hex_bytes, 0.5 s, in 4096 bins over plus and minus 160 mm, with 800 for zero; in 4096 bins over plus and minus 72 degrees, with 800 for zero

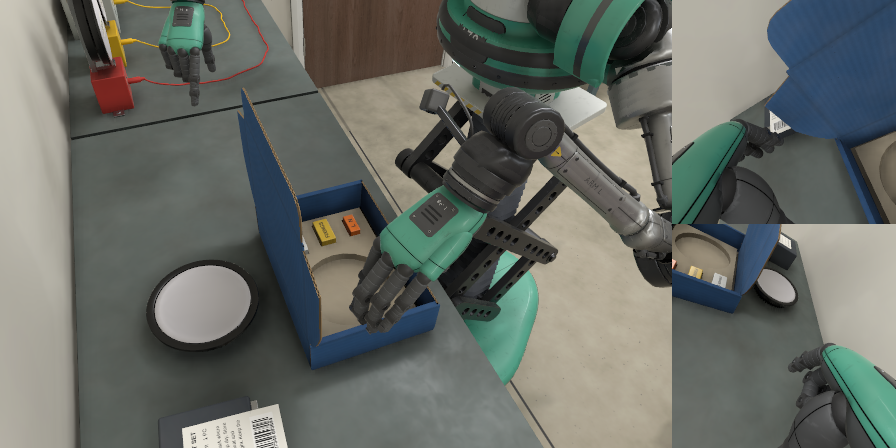R -243 525 873, 5 100 0, -10 0 -99, 72, tips 15 -12 123, 15 106 123, 7 43 75, -10 40 66, -22 39 59. L 80 483 370, 0 100 0, 85 0 53, 96, tips 15 12 123, 21 -106 124, 4 -106 125, -12 -107 122, -28 -104 102. Base. Camera 687, 1 72 70, 100 -1 0

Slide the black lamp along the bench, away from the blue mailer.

8008008008008008004148008008008008008008008008008008008008008008008008008008008008000008008008008008008008008008008008008008008008008377728C3
